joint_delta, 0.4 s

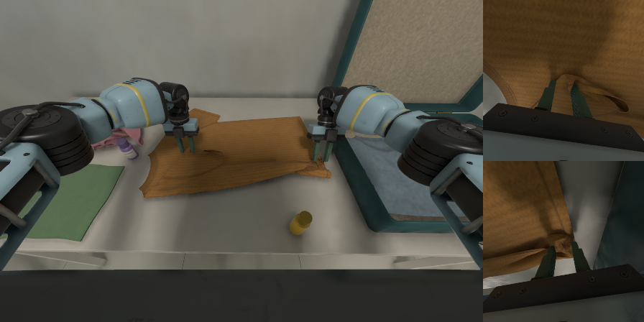R joints 109 24 -97 41 -78 105 -162, 572 -294 35, -49 1 -87, -1 -100 -1, 30. L joints 114 18 -106 47 -75 86 -152, 624 212 27, -21 0 -98, 0 -100 0, 30. Torso joints 399. Base. Head 0 52. Camera 192 0 497, 62 0 -78, 0 -100 0

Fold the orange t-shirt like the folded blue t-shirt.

R528516508539492486524500 L524505506507494502503500 B500500500 E501500
